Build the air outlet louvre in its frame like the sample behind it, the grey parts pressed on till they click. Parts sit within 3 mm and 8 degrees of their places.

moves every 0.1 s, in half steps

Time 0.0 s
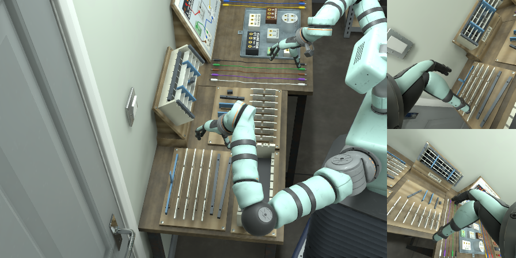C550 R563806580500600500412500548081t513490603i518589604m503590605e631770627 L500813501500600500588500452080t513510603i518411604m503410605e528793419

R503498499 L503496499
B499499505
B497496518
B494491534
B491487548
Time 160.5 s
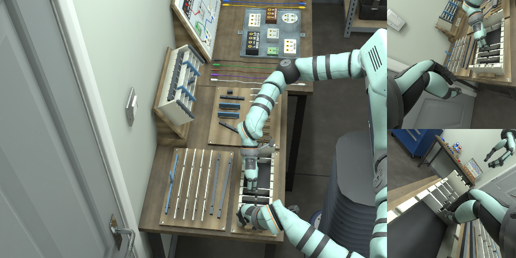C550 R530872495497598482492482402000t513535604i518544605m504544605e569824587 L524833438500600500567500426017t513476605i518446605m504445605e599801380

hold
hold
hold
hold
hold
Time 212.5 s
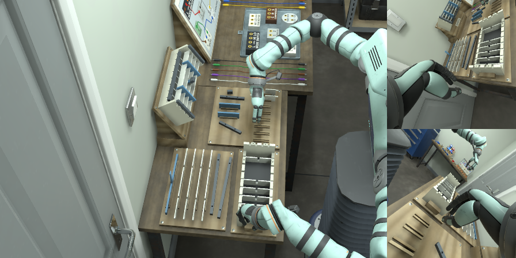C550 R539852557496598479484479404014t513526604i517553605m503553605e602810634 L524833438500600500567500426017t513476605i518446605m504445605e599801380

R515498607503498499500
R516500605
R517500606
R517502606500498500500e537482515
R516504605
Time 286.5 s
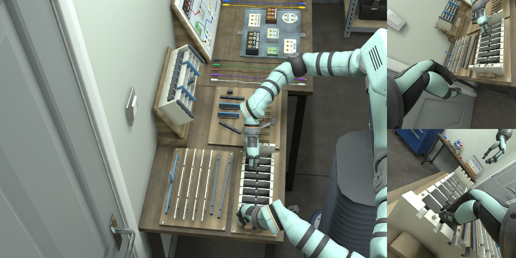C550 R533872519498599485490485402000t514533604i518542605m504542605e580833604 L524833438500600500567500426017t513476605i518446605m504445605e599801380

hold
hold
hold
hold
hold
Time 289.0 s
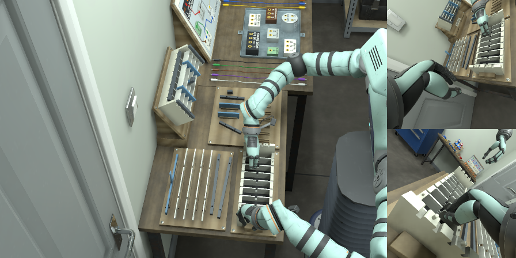C550 R533872519498599485490485402000t514533604i518542605m504542605e580833604 L524833438500600500567500426017t513476605i518446605m504445605e599801380

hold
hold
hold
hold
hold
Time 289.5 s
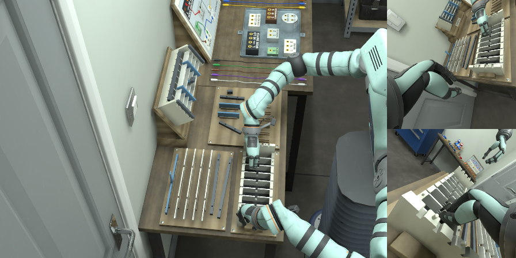C550 R533872519498599485490485402000t514533604i518542605m504542605e580833604 L524833438500600500567500426017t513476605i518446605m504445605e599801380

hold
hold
Rt506538474i496471481m501484490
hold
hold
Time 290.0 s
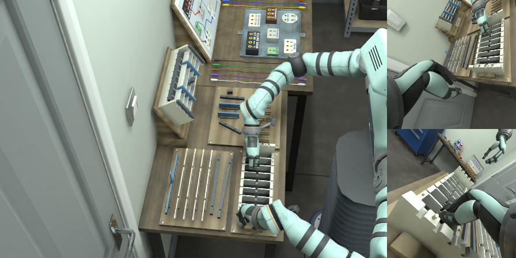C550 R533872519498599485490485402000t514533604i518542605m504542605e580833604 L524833438500600500567500426017t513476605i518446605m504445605e599801380

hold
hold
hold
hold
hold
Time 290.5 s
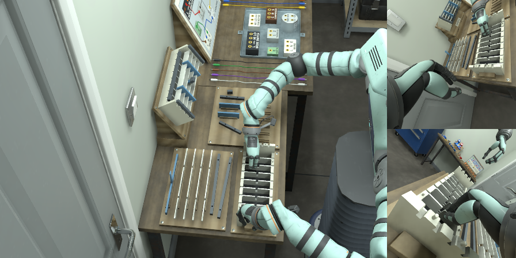C550 R533872519498599485490485402000t514533604i518542605m503542605e580833604 L524833438500600500567500426017t513476605i518446605m504445605e599801380

hold
hold
hold
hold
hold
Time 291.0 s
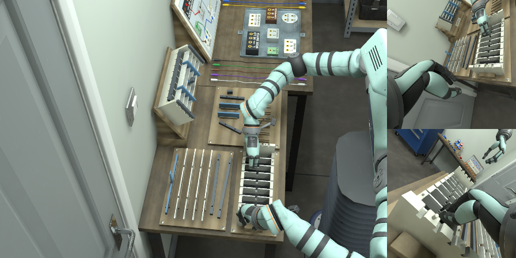C550 R533872519498599485490485402000t514533604i518542605m503542605e580833604 L524833438500600500567500426017t513476605i518446605m504445605e599801380

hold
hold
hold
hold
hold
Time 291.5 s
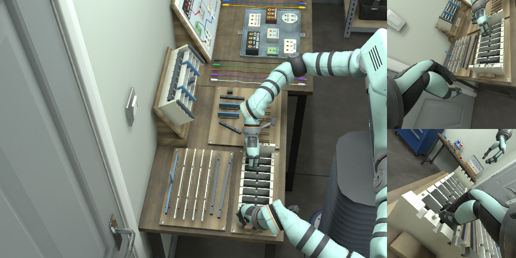C550 R533872519498599485490485402000t514533604i518542605m503542605e580833604 L524833438500600500567500426017t513476605i518446605m504445605e599801380

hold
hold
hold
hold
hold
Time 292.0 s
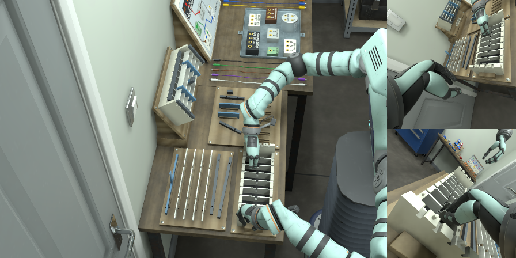C550 R533872519498599485490485402000t514533604i518542605m503542605e580833604 L524833438500600500567500426017t513476605i518446605m504445605e599801380

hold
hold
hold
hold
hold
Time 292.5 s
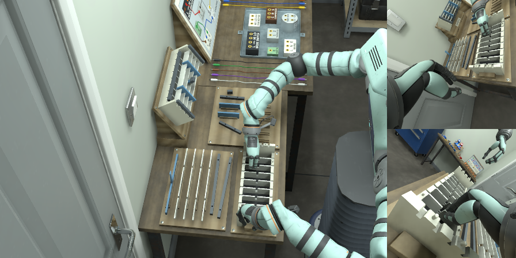C550 R533872519498599485490485402000t514533604i518542605m503542605e580833604 L524833438500600500567500426017t513476605i518446605m504445605e599801380

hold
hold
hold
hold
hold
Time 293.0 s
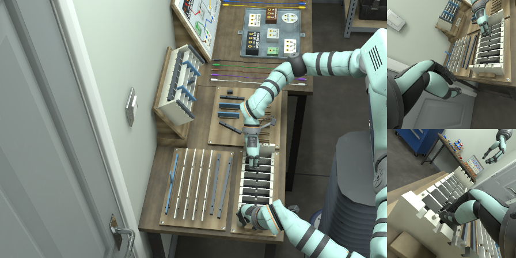C550 R533872519498599485490485402000t514533604i518542605m503542605e580833604 L524833438500600500567500426017t513476605i518446605m504445605e599801380

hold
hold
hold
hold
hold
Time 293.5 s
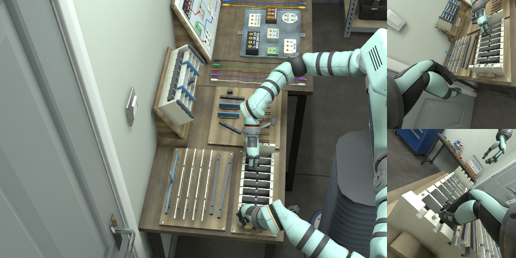C550 R533872519498599485490485402000t514533604i518542605m503542605e580833604 L524833438500600500567500426017t513476605i518446605m504445605e599801380

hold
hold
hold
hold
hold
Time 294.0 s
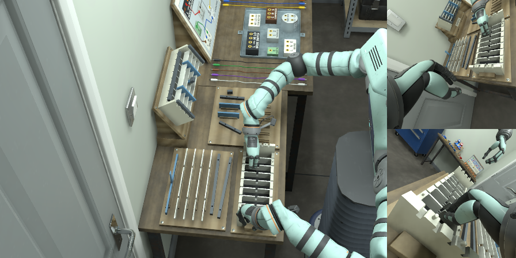C550 R533872519498599485490485402000t514533604i518542605m503542605e580833604 L524833438500600500567500426017t513476605i518446605m504445605e599801380

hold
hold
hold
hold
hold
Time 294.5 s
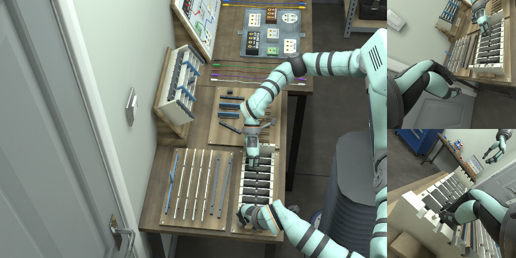C550 R533872519498599485490485402000t514533604i518542605m503542605e580833604 L524833438500600500567500426017t513476605i518446605m504445605e599801380

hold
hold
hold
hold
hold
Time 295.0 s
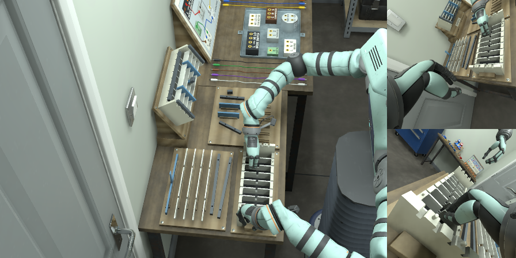C550 R533872519498599485490485402000t514533604i518542605m503542605e580833604 L524833438500600500567500426017t513476605i518446605m504445605e599801380

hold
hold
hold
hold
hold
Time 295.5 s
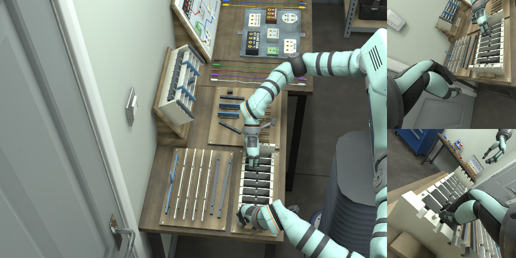C550 R533872519498599485490485402000t514533604i518542605m503542605e580833604 L524833438500600500567500426017t513476605i518446605m504445605e599801380

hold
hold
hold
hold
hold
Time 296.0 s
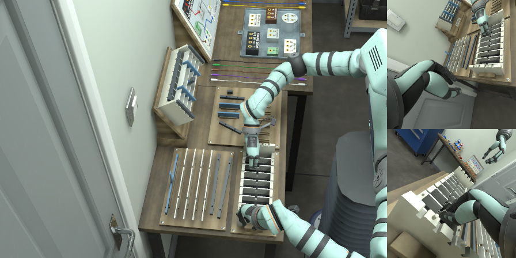C550 R533872519498599485490485402000t514533604i518542605m503542605e580833604 L524833438500600500567500426017t513476605i518446605m504445605e599801380

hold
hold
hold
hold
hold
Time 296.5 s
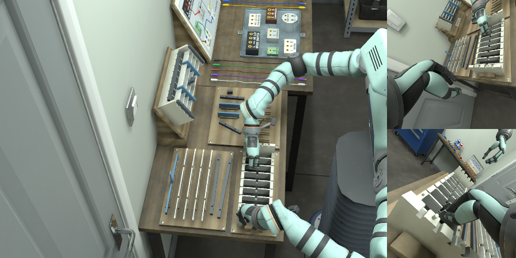C550 R533872519498599485490485402000t514533604i518542605m503542605e580833604 L524833438500600500567500426017t513476605i518446605m504445605e599801380

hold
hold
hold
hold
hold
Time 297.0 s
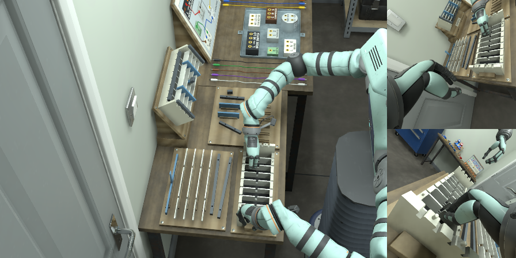C550 R533872519498599485490485402000t514533604i518542605m503542605e580833604 L524833438500600500567500426017t513476605i518446605m504445605e599801380

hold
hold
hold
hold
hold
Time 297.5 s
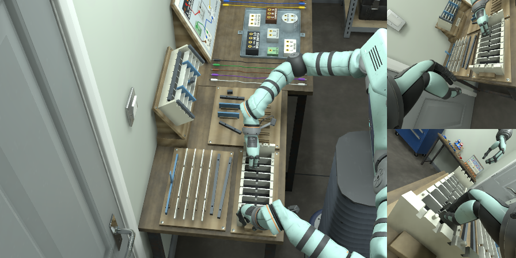C550 R533872519498599485490485402000t514533604i518542605m503542605e580833604 L524833438500600500567500426017t513476605i518446605m504445605e599801380

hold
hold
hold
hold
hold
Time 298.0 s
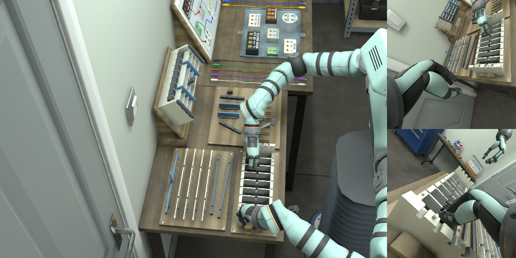C550 R533872519498599485490485402000t514533604i518542605m503542605e580833604 L524833438500600500567500426017t513476605i518446605m504445605e599801380

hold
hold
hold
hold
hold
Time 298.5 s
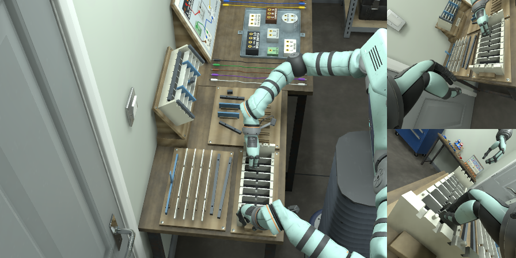C550 R533872519498599485490485402000t514533604i518542605m503542605e580833604 L524833438500600500567500426017t513476605i518446605m504445605e599801380

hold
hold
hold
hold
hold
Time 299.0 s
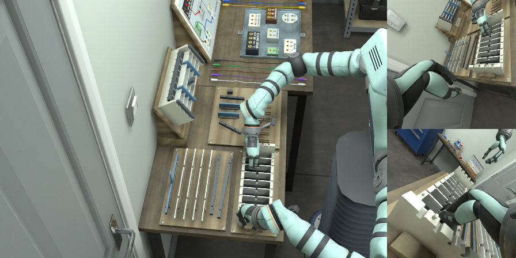C550 R533872519498599485490485402000t514533604i518542605m503542605e580833604 L524833438500600500567500426017t513476605i518446605m504445605e599801380

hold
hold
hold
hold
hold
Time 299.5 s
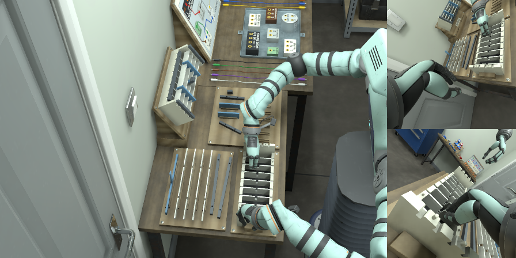C550 R533872519498599485490485402000t514533604i518542605m503542605e580833604 L524833438500600500567500426017t513476605i518446605m504445605e599801380

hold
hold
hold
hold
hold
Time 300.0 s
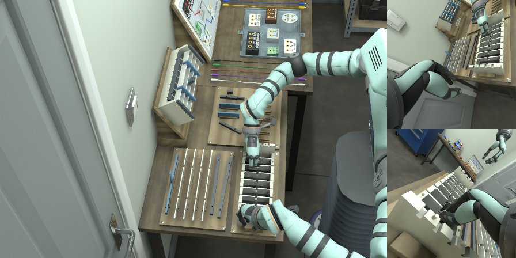C550 R533872519498599485490485402000t514533604i518542605m503542605e580833604 L524833438500600500567500426017t513476605i518446605m504445605e599801380

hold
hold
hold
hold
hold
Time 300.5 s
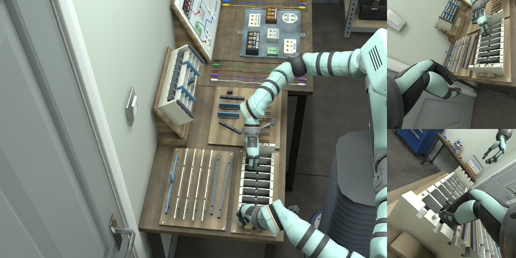C550 R533872519498599485490485402000t514533604i518542605m503542605e580833604 L524833438500600500567500426017t513476605i518446605m504445605e599801380

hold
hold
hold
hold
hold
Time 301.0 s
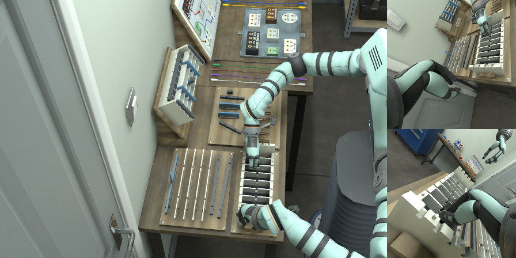C550 R533872519498599485490485402000t514533604i518542605m503542605e580833604 L524833438500600500567500426017t513476605i518446605m504445605e599801380

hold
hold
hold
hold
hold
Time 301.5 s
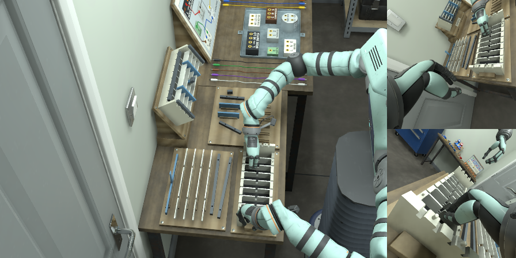C550 R533872519498599485490485402000t514533604i518542605m503542605e580833604 L524833438500600500567500426017t513476605i518446605m504445605e599801380

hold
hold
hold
Rt506537475
hold
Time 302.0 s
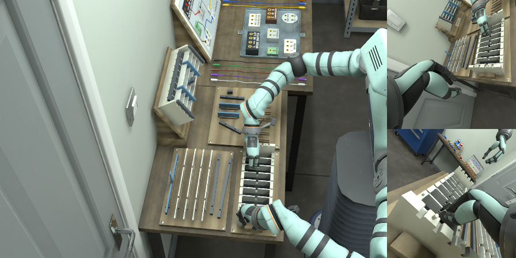C550 R533872519498599485490485402000t514533604i518542605m503542605e580833604 L524833438500600500567500426017t513476605i518446605m504445605e599801380

hold
hold
hold
hold
hold
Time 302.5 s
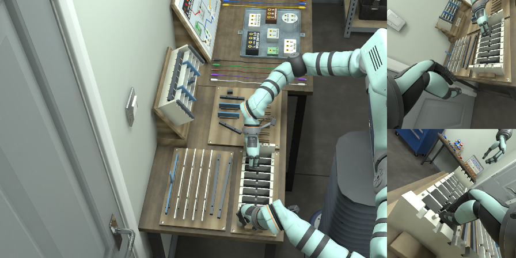C550 R533872519498599485490485402000t514533604i518542605m503542605e580833604 L524833438500600500567500426017t513476605i518446605m504445605e599801380

hold
hold
Rt503523489i498483491m501491495 L483502520508494497500
Rt500502499i500498499m500499499 L463506542516488495500
Rt500499500i500501500m500501500 L448510557522484493500
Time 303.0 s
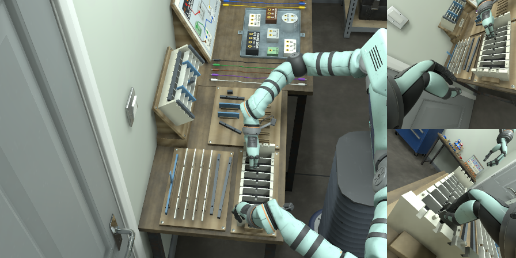C550 R533872519498599485490485402000t514532604i518542605m505542605e580833604 L520834442502600507570503429017t513476605i518446605m504445605e593805382

Rt500499500i500502500m499501500 L440512564524480492500
Rt500499500i500502500m500502500 L438514567527478491500
Rt500498500i500502500m499503500 L439514570529478492500
R504496502t500493500i500509500m499509500 L437514569529478492500
R504494502t499493500 L438514567527478491500
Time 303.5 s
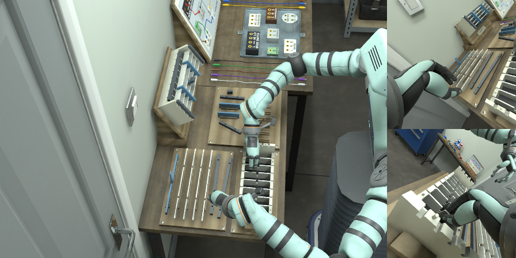C550 R533872519498599485490485402005t513529604i518547606m503547605e580833605 L502839461508594532583511446018t513476605i518446606m504445605e577818394

R502488501t499496500i500506500m500506500 L438514567526478493500
R502478501t499500500 L438516567528478494500
R504466502 L438516567529478492500
R503452504e489470508 L440516568529478492500
R501430512e487454511 L440514568528478494500
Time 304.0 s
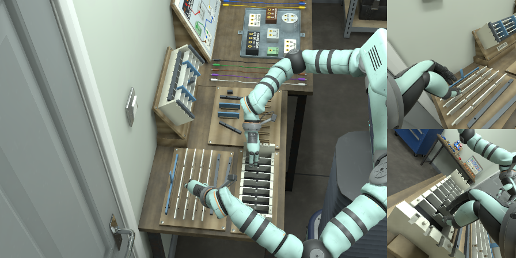C550 R533865519498599485489485402014t512526604i518553606m503553605e579828606 L485844480507582557593514467018t513476605i518446606m504445605e565828410

R501414523 L438516567528478494500
R502420548504500500500 L438516567527478491500
R501440572507502499500 L440518568527476491500
R498456587508502497500 L440524568529476492500
R497464593508502497500 L443532563526478493500
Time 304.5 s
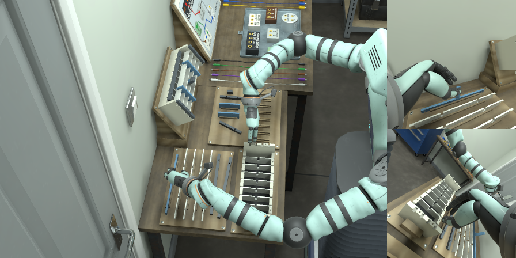C550 R533847534498599490488490401014t512526604i518553606m503553605e582815616 L467849499501564577599511490018t513476605i518445606m504445606e557833432

R497468593508502497500 L461544545518484496500
R497468593510500498500 L481548524510490498500
R497470593510500498500 L494528508
R498470587509502500500 L502508501
R500476570507502499500 L504498497500498500500
